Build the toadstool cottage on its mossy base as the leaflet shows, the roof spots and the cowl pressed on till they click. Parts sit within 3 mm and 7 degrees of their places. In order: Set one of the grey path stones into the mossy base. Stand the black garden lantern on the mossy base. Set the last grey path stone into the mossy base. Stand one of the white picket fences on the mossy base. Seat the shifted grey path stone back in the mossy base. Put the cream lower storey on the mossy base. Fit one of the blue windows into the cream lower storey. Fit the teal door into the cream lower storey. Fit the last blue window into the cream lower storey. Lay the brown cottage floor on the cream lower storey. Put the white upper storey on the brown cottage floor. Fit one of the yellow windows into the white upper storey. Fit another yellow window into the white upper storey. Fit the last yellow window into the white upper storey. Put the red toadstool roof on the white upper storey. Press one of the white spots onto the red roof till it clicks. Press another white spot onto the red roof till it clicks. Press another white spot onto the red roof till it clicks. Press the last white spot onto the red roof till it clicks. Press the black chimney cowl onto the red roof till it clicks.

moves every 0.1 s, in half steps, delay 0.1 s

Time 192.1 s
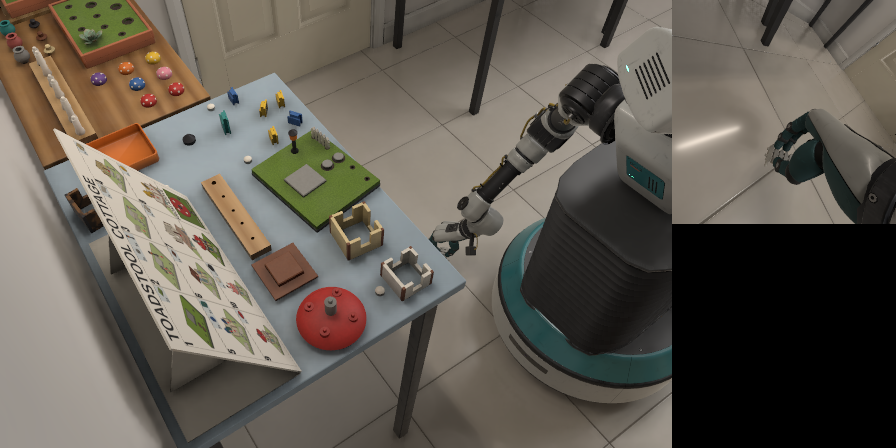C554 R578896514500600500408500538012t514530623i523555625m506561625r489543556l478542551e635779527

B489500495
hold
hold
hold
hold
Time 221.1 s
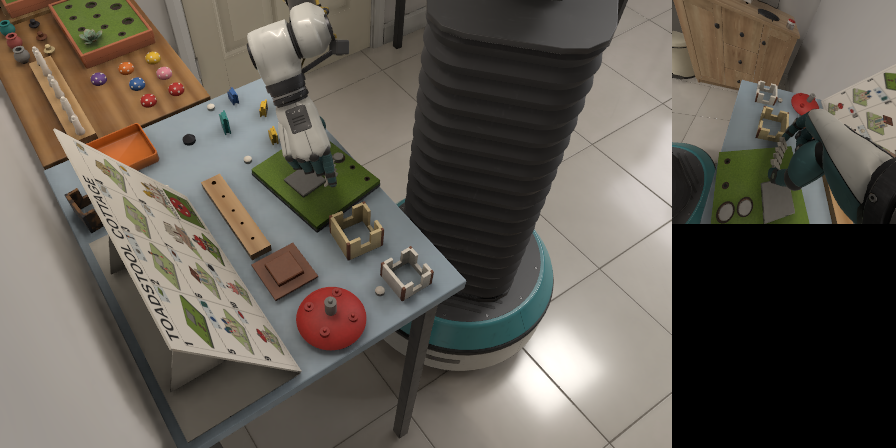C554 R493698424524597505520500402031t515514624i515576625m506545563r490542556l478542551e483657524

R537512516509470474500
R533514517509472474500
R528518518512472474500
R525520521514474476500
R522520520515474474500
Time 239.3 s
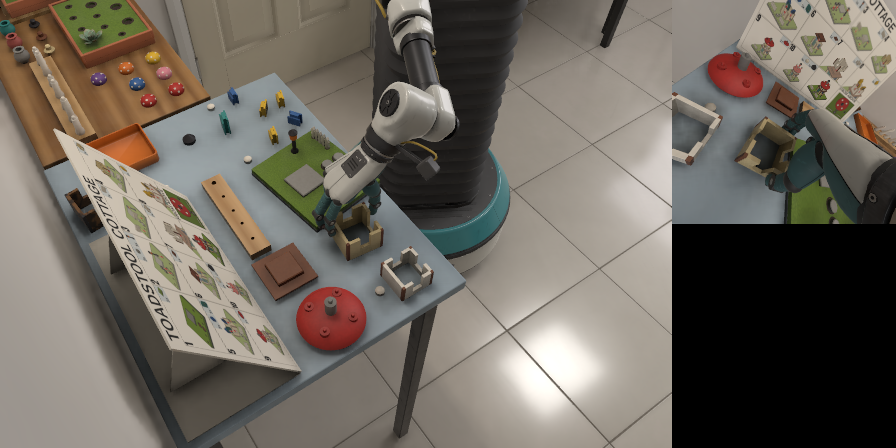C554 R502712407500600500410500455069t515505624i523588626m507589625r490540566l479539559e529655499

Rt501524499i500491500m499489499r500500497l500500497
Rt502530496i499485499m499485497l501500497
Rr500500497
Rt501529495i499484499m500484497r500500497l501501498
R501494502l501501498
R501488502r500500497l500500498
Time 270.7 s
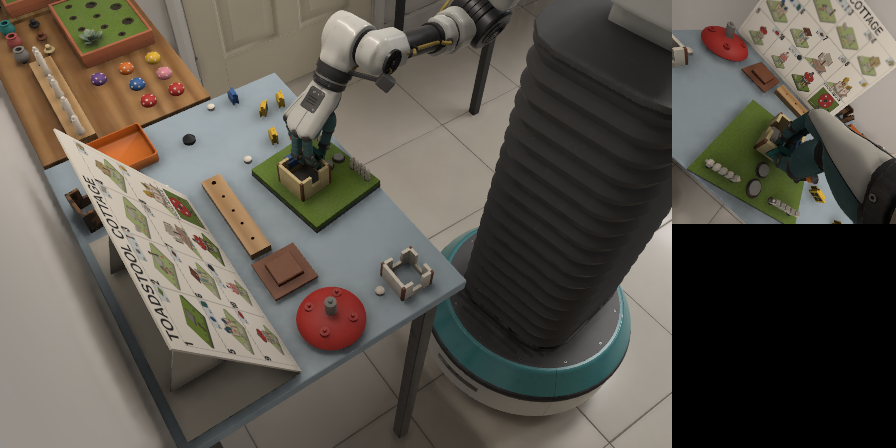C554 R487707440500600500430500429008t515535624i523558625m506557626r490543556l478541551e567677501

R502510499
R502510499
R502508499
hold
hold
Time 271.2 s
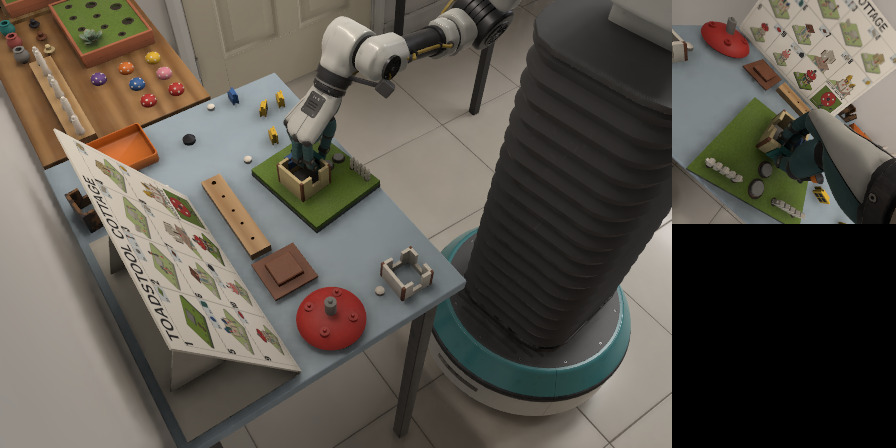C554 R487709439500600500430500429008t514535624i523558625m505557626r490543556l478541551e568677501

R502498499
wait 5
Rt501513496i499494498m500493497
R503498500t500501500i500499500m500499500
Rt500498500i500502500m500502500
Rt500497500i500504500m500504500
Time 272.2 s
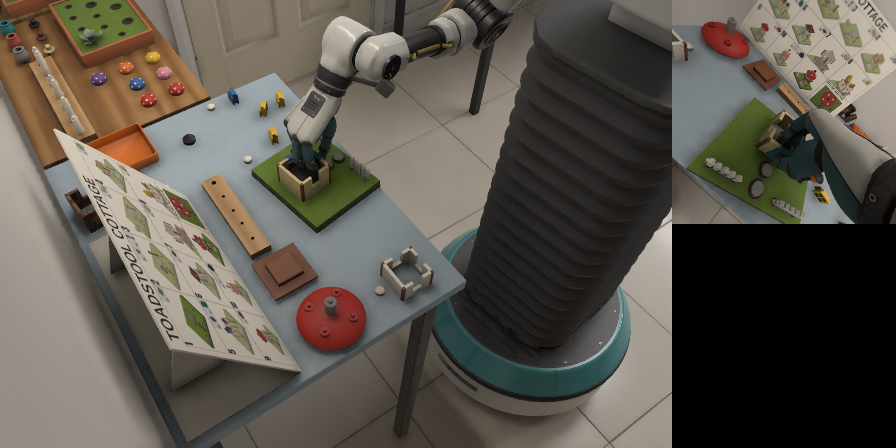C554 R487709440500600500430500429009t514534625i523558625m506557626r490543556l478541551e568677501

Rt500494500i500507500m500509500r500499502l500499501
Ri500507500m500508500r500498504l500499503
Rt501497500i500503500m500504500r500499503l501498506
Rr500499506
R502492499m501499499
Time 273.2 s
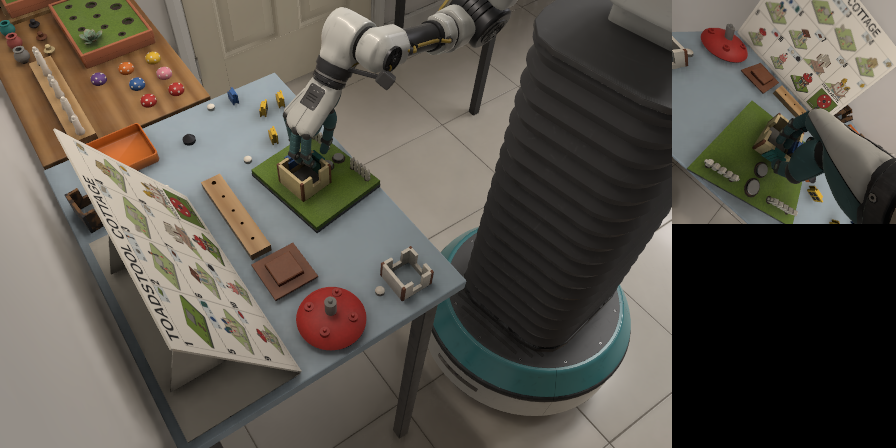C554 R487705440500600500430500428023t515527625i523566625m507565625r490541565l478539558e567676502

R473442533500506500500
R452466561500510500500
R436496582502512499500
R429514590500512500500
R428518591500512500500
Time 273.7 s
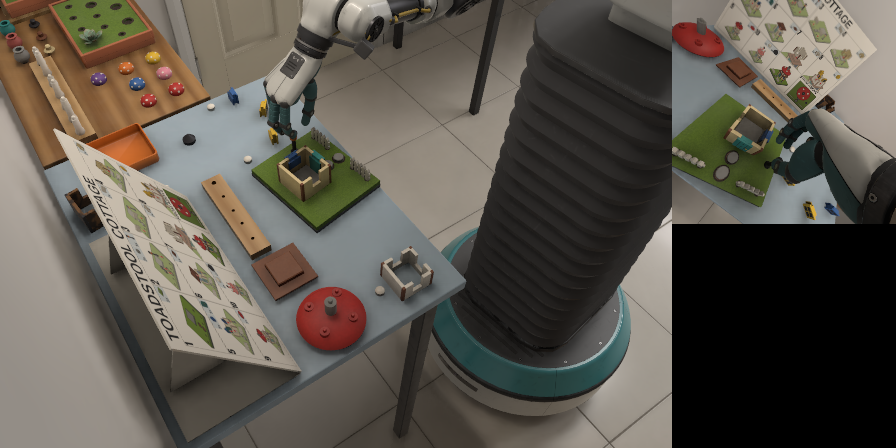C554 R477697452500600500426500433023t515527625i524566625m507565625r490540566l478539560e557669514

R429520590500514500500
R431520589500514500500
R429520590500514500500
R429520590501512502500
R426520590501514502500
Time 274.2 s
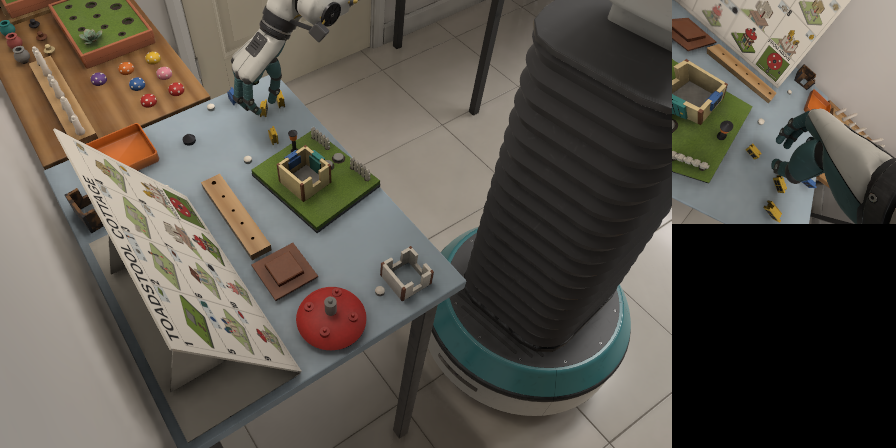C554 R459702474501600500419501442023t515527625i524566625m507565625r490540566l478539560e549656528

R431520586500512503500
R434520581500512503500
R447522568501510502500
R461526550501508502500
R477524529500506500500
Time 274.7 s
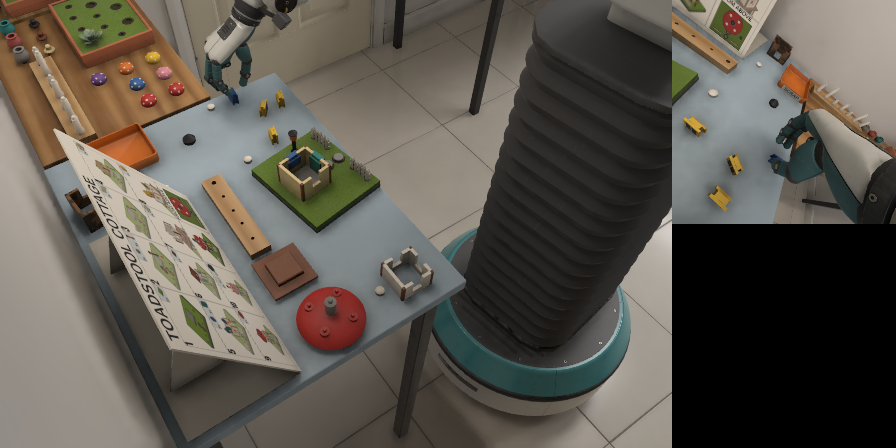C554 R443708494500600500414500450023t515527625i524566625m507565625r490540566l478539560e542651526

hold
hold
hold
hold
R504514502501500502500
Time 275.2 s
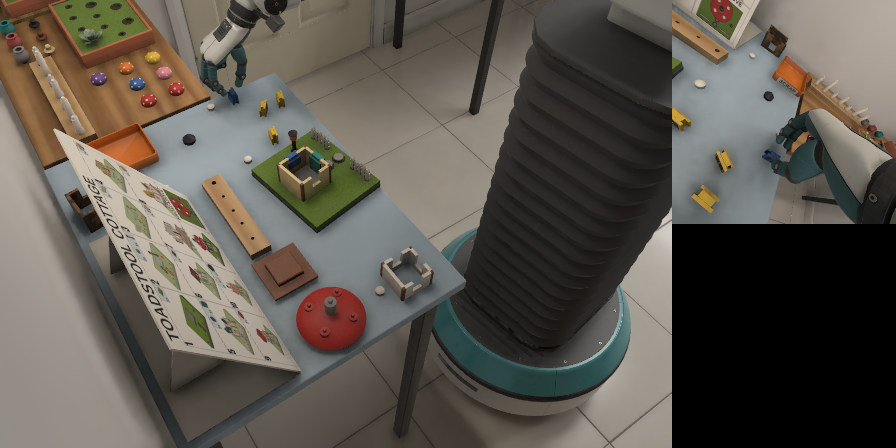C554 R441711496500600500413500451023t515527625i524566625m507565625r490540566l478539560e540652522

R504530502
R504536502
R503528500
R504516499
hold
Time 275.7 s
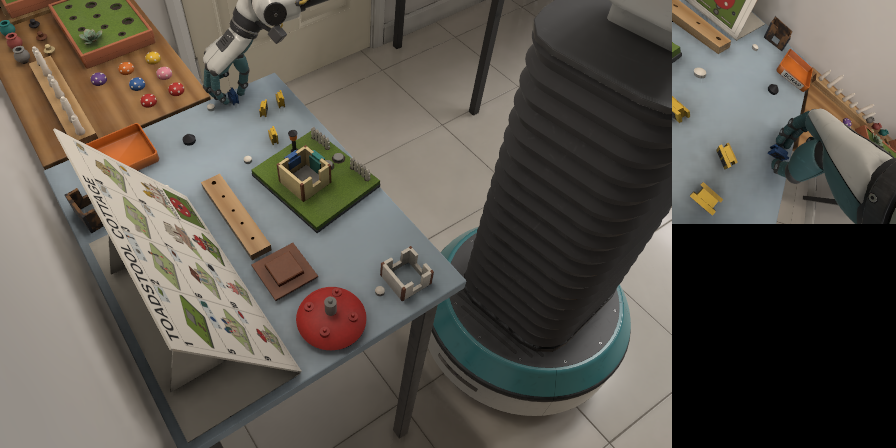C554 R441718497500600500413500451023t515527625i524566625m507565625r490540566l478539560e540654519

hold
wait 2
Rt500506500i500495500m500496500
R502496499
Rt500506500i500495500m500496500
Rt500506500i500495500m500496500
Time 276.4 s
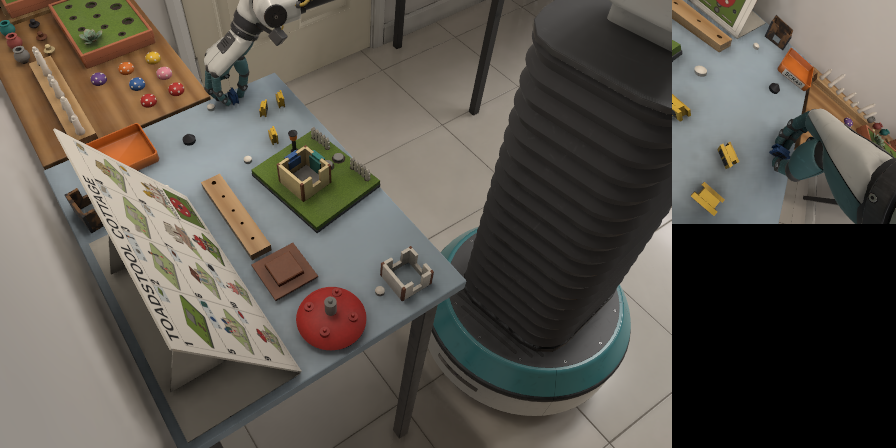C554 R441718497500600500413500451016t515532625i524562625m507562625r490540566l478539560e540654518

Rt500506500i500495500m500496501
Rt500502499i499499500m499500500
Rt501510496i498496498m499497498l501500499
Rt502519493i498492497m499493496r500500497l501500497
Rt503523491i498488496m500489495
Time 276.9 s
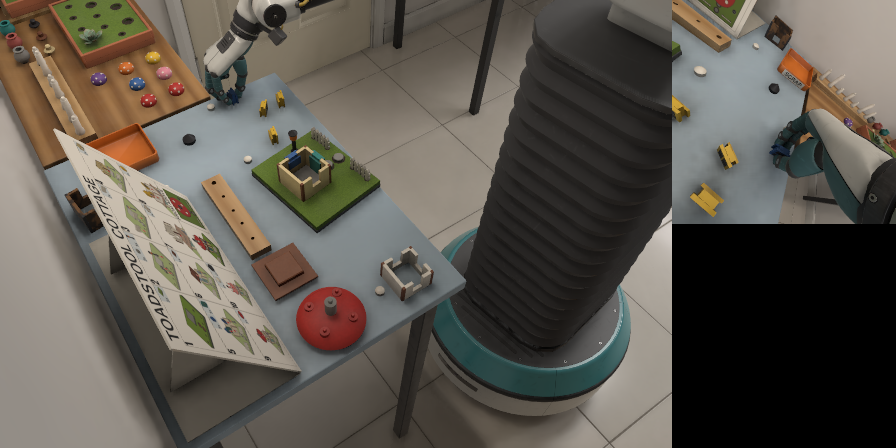C554 R441718497500600500413500451010t515535625i524559626m506560625r490540566l478539560e540654518

Ri498488495r500500497l501500497
Ri498488495r500500497l501500497
hold
Rr500500497l500500498
Rr500501497l500500498
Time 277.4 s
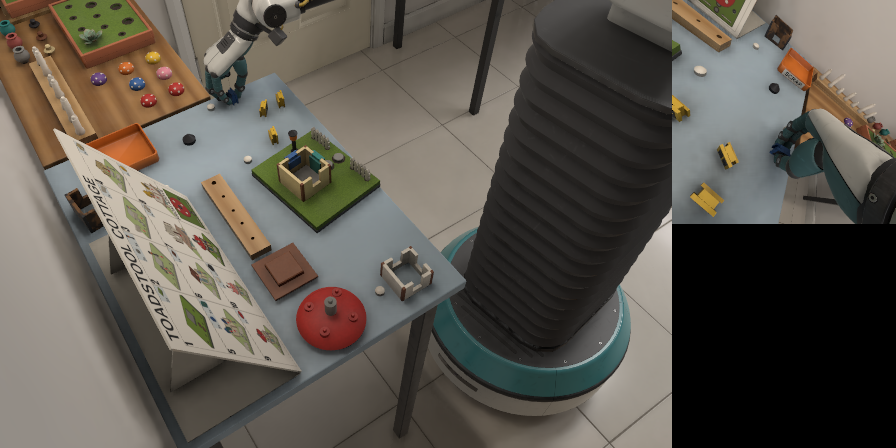C554 R441718497500600500413500451008t515536624i524559625m507560625r490540561l479539555e540654518

hold
R503492500r500501498l500501498
R503486500
R505476496502504499500
R508462491502514499500r499501499l500501499
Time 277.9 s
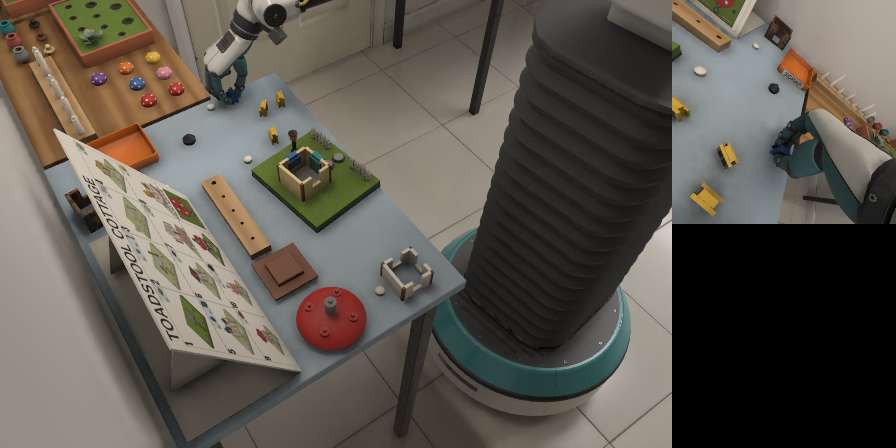C554 R441718497500600500413500451008t515536624i524558625m507560625r491541557l479540552e540654519

R513456484500526500500
R516462482500536500500
R519472479500542500500i498489496r500502499l500501500
R516476476500544500500
R515478477500542500500
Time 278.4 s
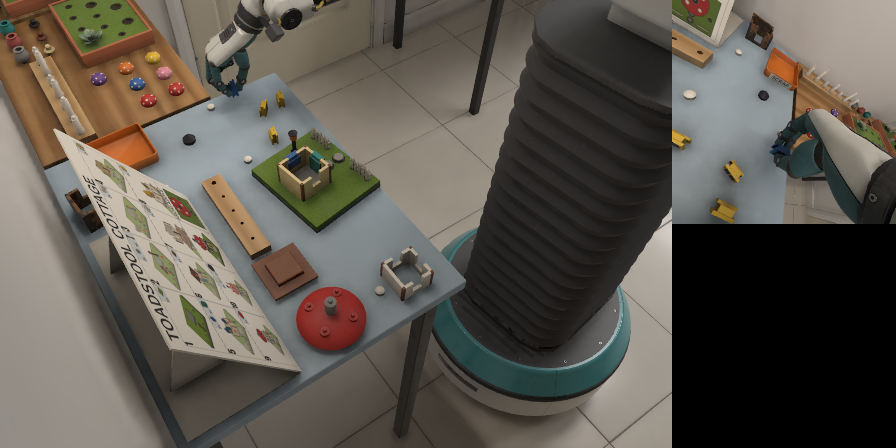C554 R443710494500600500404501472008t515536624i524559625m507560625r490542556l478541551e544655522

R515478477500542500500
R516476479500542500500
R518476477500542500500
R516476476500542500500
R516478476500542500500
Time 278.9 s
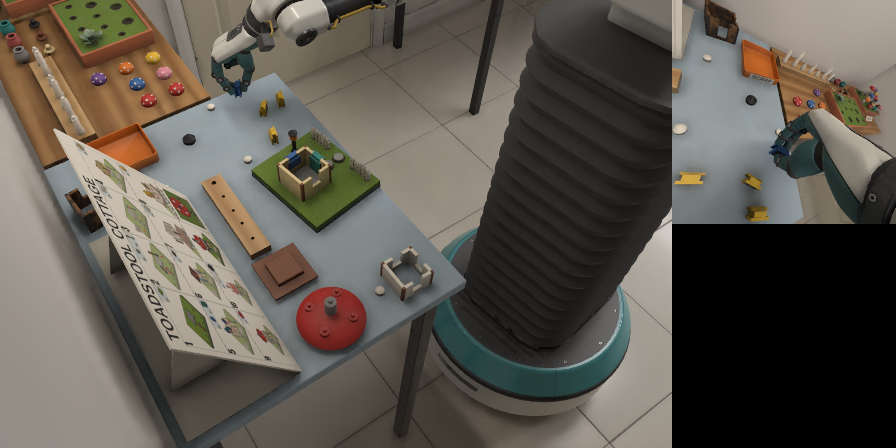C554 R447705489500600500400500507008t515536624i524559625m507560625r490543556l478542551e547660517

R516478476502540499500
R516478476502540499500
R515478477502542499500
R516478479500542500500
R516476479501542502500
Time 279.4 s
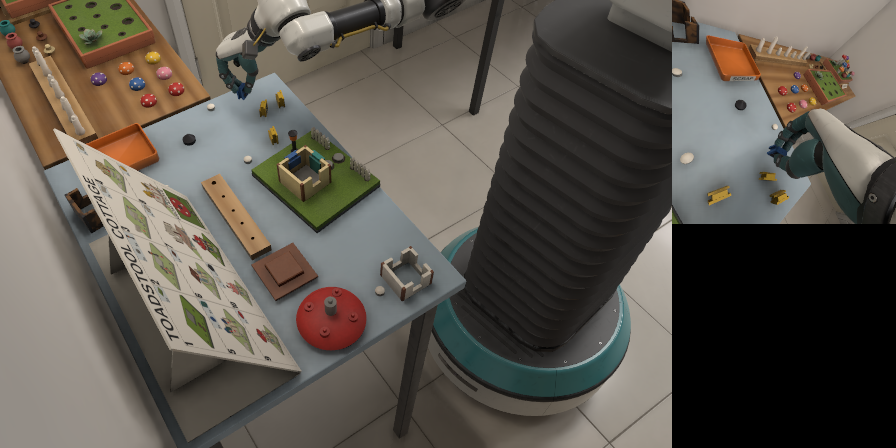C554 R450701484500600500407500537008t515536624i524559625m507559625r490543556l478542551e547665505

R518476477503540500500
R516478476502540499500
R516478479500538500500
R513480481500534500500
R513484487500528500500
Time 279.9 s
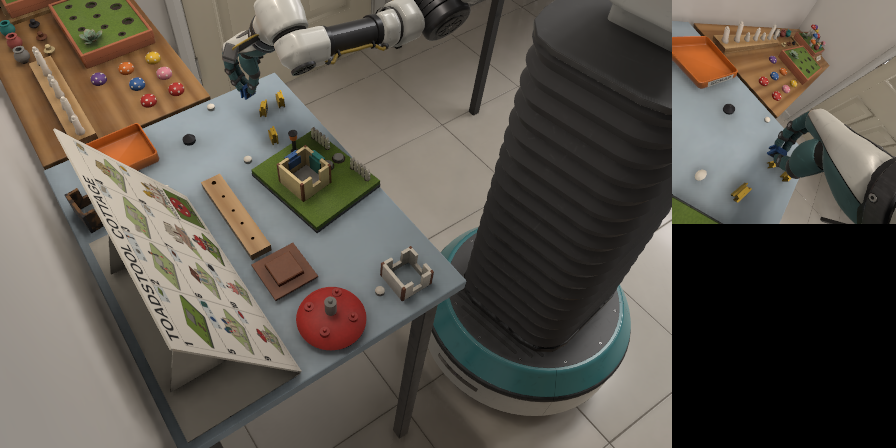C554 R454696478500600500428500569008t515536624i524559625m507559625r490543556l478542551e545665492

R508488491502518499500
hold
R503494497500502500500
hold
hold
B500501500
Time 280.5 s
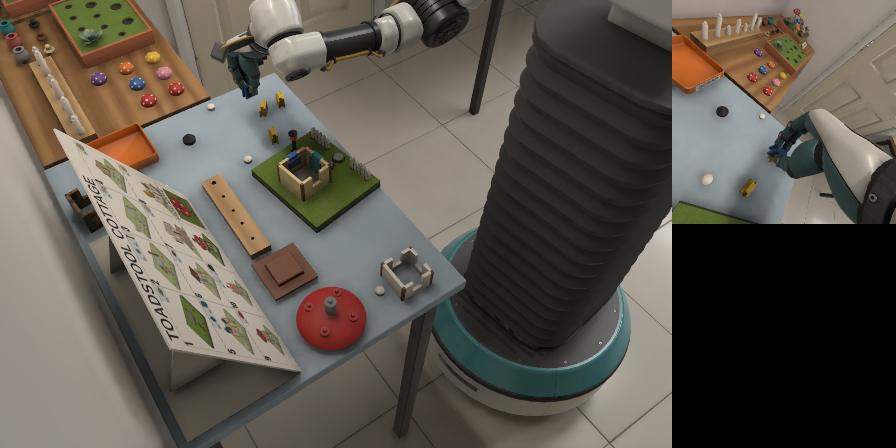C554 R455694476500600500438500578008t515536624i524559625m507559625r490543556l478542551e544664487

B501507500
B502519501
B503533501
B505546502
B506556502
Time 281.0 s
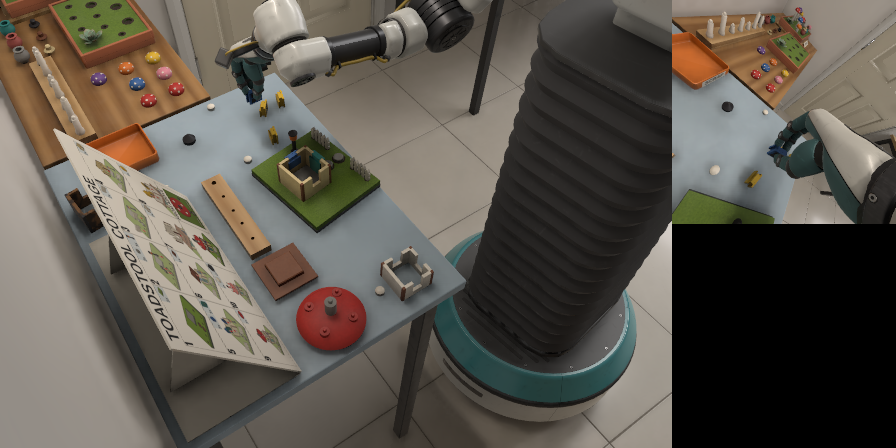C554 R457695473501600500438501578008t515536624i524559625m507559625r490543556l478542551e548665481

B506563503
B506564503
B507562503
B506558502
B505551502
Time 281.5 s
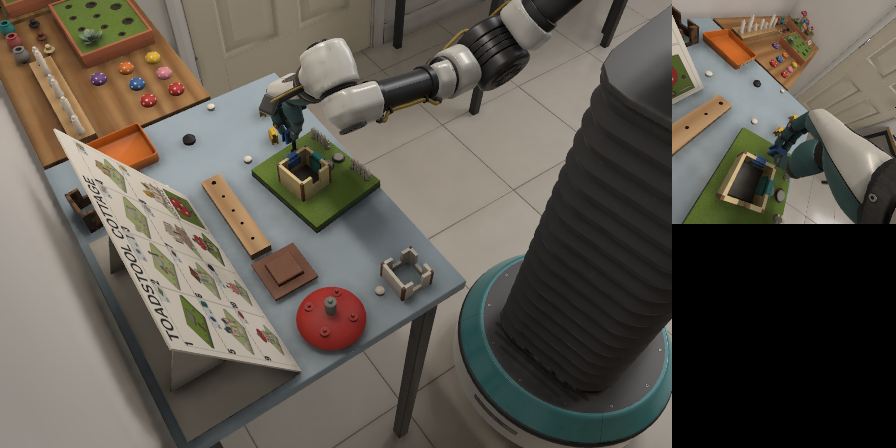C554 R477694442500600500437500578008t515536624i524559625m507559625r490543556l478542551e565665454

B504541502
B503527501
B501513500
hold
hold
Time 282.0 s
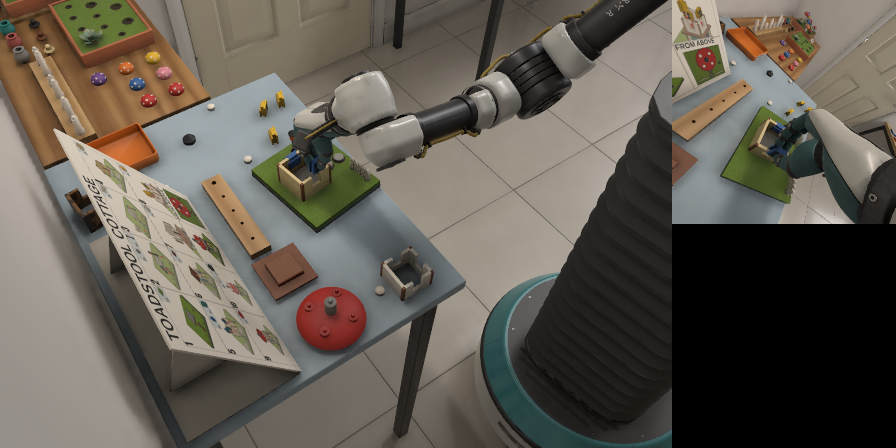C554 R488694426500600501437500577008t515536624i524559625m507559625r490543556l478542551e576664439

hold
hold
Rm499489495
hold
hold
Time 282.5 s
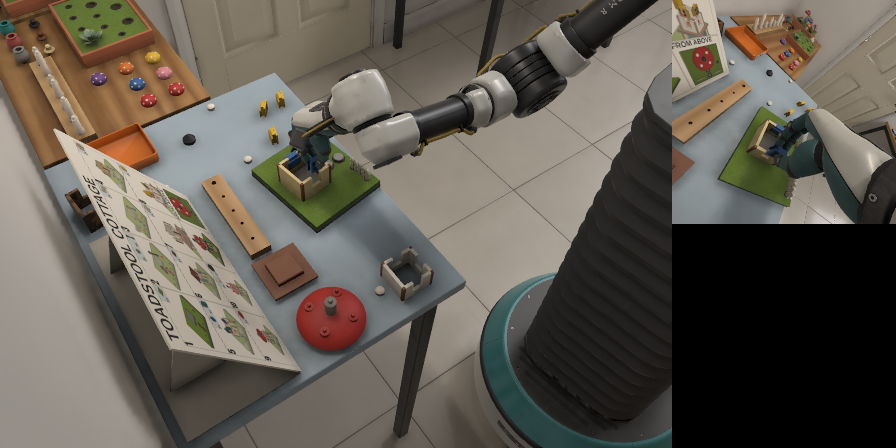C554 R487694427501600500437500577008t515536624i524559625m507559625r490543556l478542551e576665439

hold
R496512508
R493524514
R495530512
R499522506
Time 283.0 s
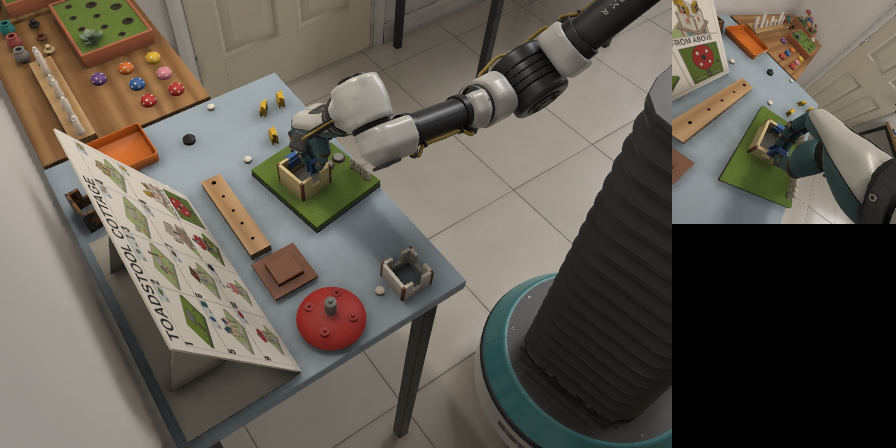C554 R487697428501600500437500577007t515536624i524559625m507559625r490543556l478542551e576664440

R503512500
hold
hold
R503498500
R504498502498500501500
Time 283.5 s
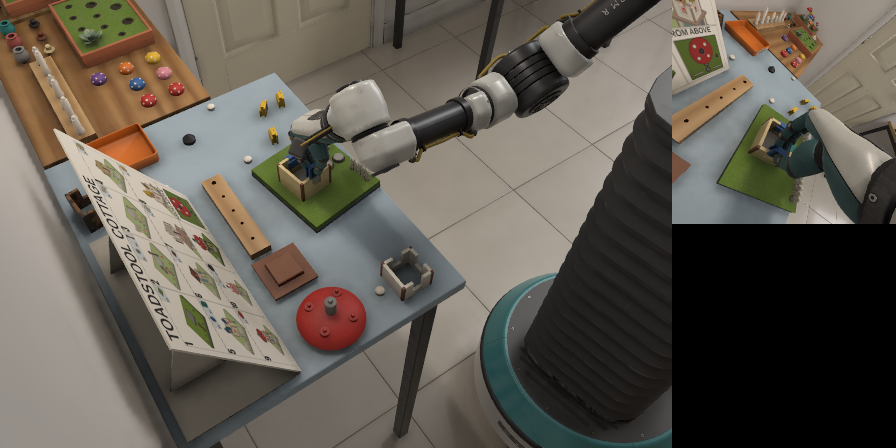C554 R486700429500600500437500577007t515536624i524559625m507559625r490543556l478542551e576665440

R505500506
R505504506
R504508505
R503512500
R503496500
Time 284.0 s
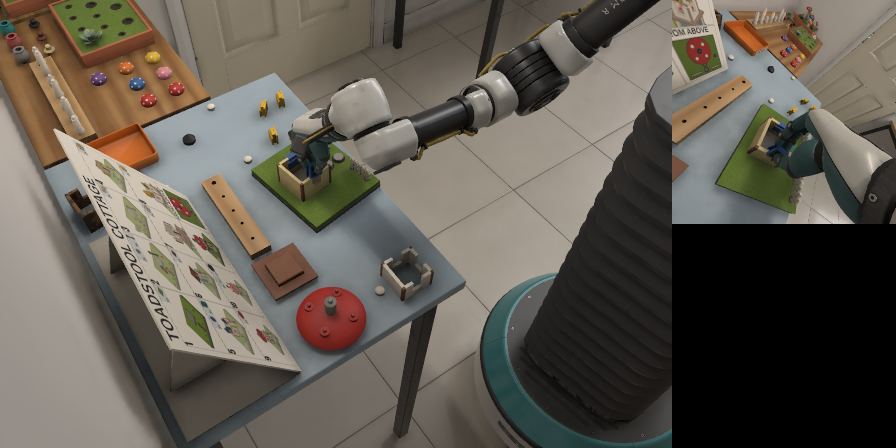C554 R487700430499600499437500577006t515537624i524559625m507557624r490543556l478542551e577665441

hold
hold
hold
hold
hold
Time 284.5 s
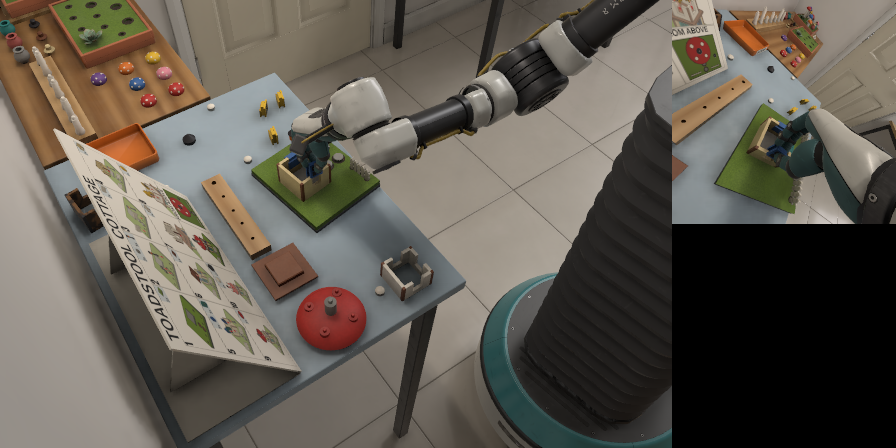C554 R487700430500600499437500577006t515537624i524559625m507557624r490543556l478542551e577665441

R504490499
R503486497
R503486497507500502500
R502490496514500501500
R503496495523502502500
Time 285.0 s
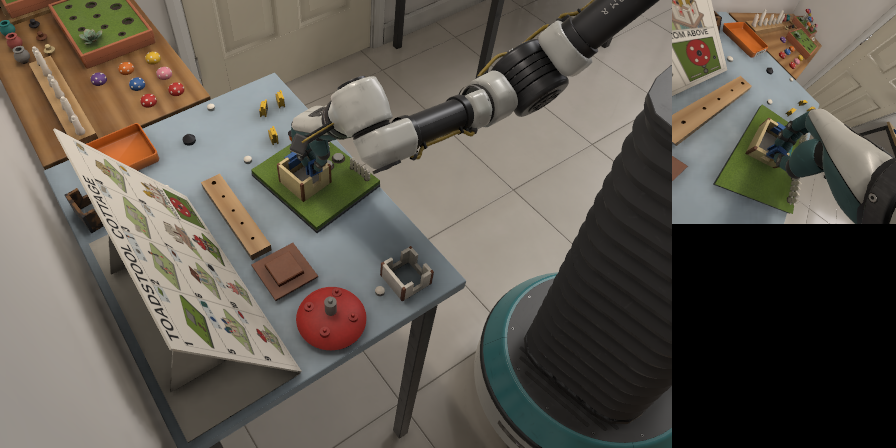C554 R487699430499600502437498577006t515537624i524559626m507558624r490543556l478542551e577665441

R502498493525502502500
R504500492528502503500
R505500493528502503500t503520492i498487495
R505500493525502502500
R505500496520502502500
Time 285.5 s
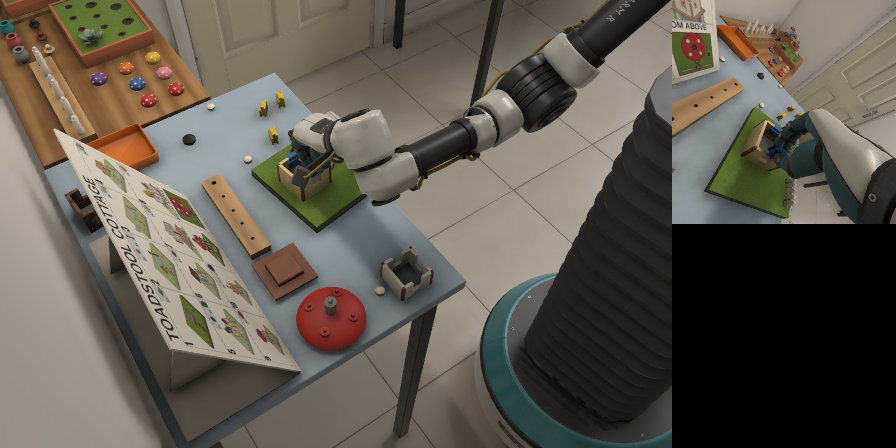C554 R487699429499598521438482576006t515537624i524559625m507558624r490543556l478542551e577665432

R503498497
R502496499504500502500
hold
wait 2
R504496502
hold
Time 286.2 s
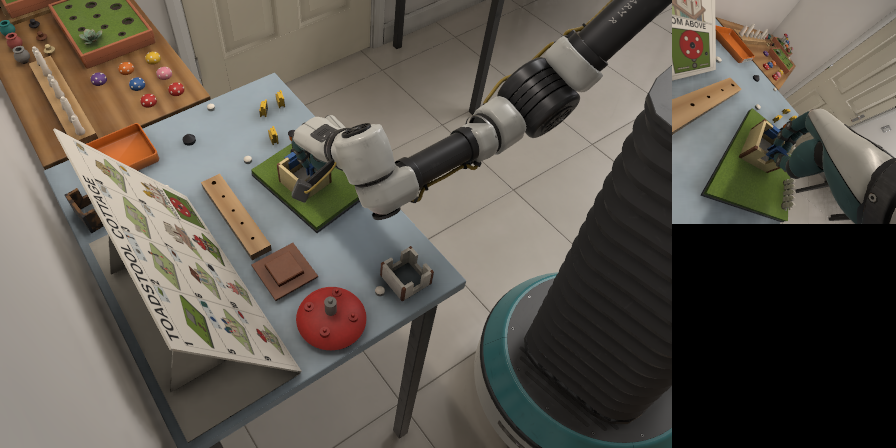C554 R487700429498595530439475575006t515537624i525559625m507558624r490543556l478542551e577664428

R504500505498500501500
R503504503
R504508502
R503512500t504519493m498491496
R503496500
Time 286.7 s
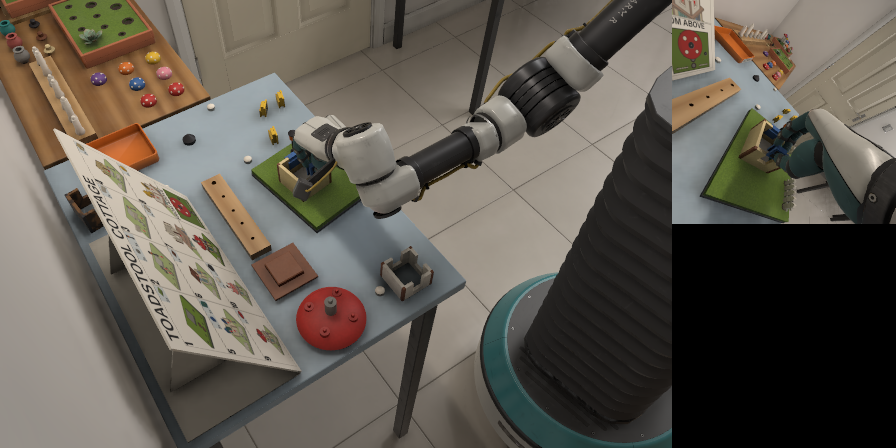C554 R487700429497595530439475575006t515537624i525559625m507558624r490543556l478542551e578665429

hold
hold
hold
hold
hold
